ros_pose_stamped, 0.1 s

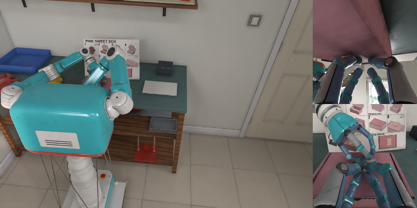R 450 -26 125, 96 -8 -27, -25 -69 -68, 7, tips 0 -11 122, 9 0 122, 0 10 121, -15 0 126. L 532 -40 95, -38 -63 -67, 85 4 -52, 20, tips 0 17 123, 16 0 123, 0 -16 123, -16 0 123. Base. Camera -800 -475 983, 77 3 -63, 6 -100 3
right_pose: {position: {x: 0.4500, y: -0.0262, z: 0.1245}, orientation: {x: -0.723, y: 0.336, z: -0.566, w: 0.208}}
right_gripper: {position: 0.0069}
right_thumb: {thumb_x: 0.0000, thumb_y: -0.0106, thumb_z: 0.1221}
right_index: {index_x: 0.0094, index_y: 0.0000, index_z: 0.1217}
right_middle: {middle_x: 0.0000, middle_y: 0.0097, middle_z: 0.1211}
right_ring: {ring_x: -0.0151, ring_y: 0.0000, ring_z: 0.1256}
left_pose: {position: {x: 0.5321, y: -0.0402, z: 0.0951}, orientation: {x: 0.566, y: 0.718, z: -0.400, w: 0.050}}
left_gripper: {position: 0.0200}
left_thumb: {thumb_x: 0.0000, thumb_y: 0.0173, thumb_z: 0.1235}
left_index: {index_x: 0.0163, index_y: 0.0000, index_z: 0.1230}
left_middle: {middle_x: 0.0000, middle_y: -0.0160, middle_z: 0.1234}
left_ring: {ring_x: -0.0155, ring_y: 0.0000, ring_z: 0.1232}
base: {forward: 0.0000, left: 0.0000, turn_left: 0.000}

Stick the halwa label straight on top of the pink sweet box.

right_pose: {position: {x: 0.4437, y: -0.0255, z: 0.1263}, orientation: {x: -0.724, y: 0.336, z: -0.566, w: 0.207}}
right_gripper: {position: 0.0021}
right_thumb: {thumb_x: 0.0000, thumb_y: -0.0102, thumb_z: 0.1226}
right_index: {index_x: 0.0090, index_y: 0.0000, index_z: 0.1213}
right_middle: {middle_x: 0.0000, middle_y: 0.0054, middle_z: 0.1187}
right_ring: {ring_x: -0.0100, ring_y: 0.0000, ring_z: 0.1232}
left_pose: {position: {x: 0.5331, y: -0.0393, z: 0.0875}, orientation: {x: 0.565, y: 0.721, z: -0.397, w: 0.049}}
left_gripper: {position: 0.0293}
left_thumb: {thumb_x: 0.0000, thumb_y: 0.0269, thumb_z: 0.1266}
left_index: {index_x: 0.0256, index_y: 0.0000, index_z: 0.1261}
left_middle: {middle_x: 0.0000, middle_y: -0.0159, middle_z: 0.1234}
left_ring: {ring_x: -0.0161, ring_y: 0.0000, ring_z: 0.1232}
base: {forward: -0.0002, left: 0.0000, turn_left: 0.000}
